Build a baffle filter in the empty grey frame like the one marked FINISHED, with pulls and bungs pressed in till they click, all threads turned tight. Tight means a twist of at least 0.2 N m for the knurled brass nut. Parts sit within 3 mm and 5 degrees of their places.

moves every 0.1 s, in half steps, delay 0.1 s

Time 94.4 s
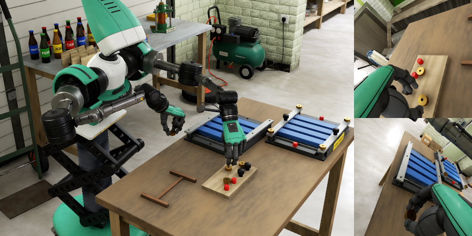C527 R489709624500600500579500562016t515532624i524561625m506564625r490543556l478542551e400671564 L541720593501600499481501598034t515477624i524429625m506428625r490460566l479461560e509679696

Rt503525490
Rt502523491 L501504502
Rt502522492i498489496m500489495 L501514502
Rt502520493i498490497 L500524500
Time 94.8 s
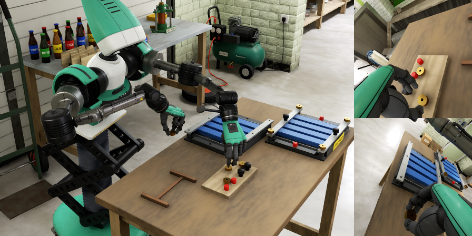C527 R489709624500600500579500562016t515532624i524561625m506564625r490543556l478542551e400671564 L541721593501600499481501598034t515477624i524429625m506428625r490460566l479461560e509680696

Rm500490496 L498530501
Rt502519494 L498528501t500496500i500505500m500505500
L500520500t500491500i500510500
Rt502519494i498491497 L500512500t500496500i500504500m500505500
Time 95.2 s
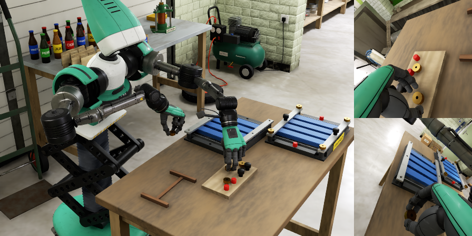C527 R489709624500600500579500562016t515531624i524561625m506564625r490543556l478542551e400671564 L541727593501600499481501598029t515475624i524431625m506431625r490460566l479461560e509682696

Rm500491496 Lt500497500i500505500m500505500
L500500500t500501500i500501500m500501500
Lt501493498i499504499m500503498r500500499l500500499
Lt501485496i499506498m500506497r500500497l501500497
